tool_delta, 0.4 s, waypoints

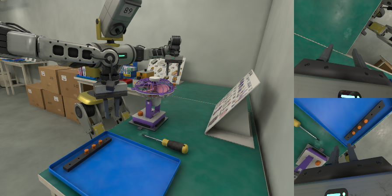R -126 249 523, 0 100 0, -89 0 -45, 26. L 180 174 1021, 0 100 -1, -96 0 28, 61. Base. Camera 375, 1 33 94, 100 -3 0

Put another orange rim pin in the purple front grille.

R509550561500500523500 L500500500 B500500500
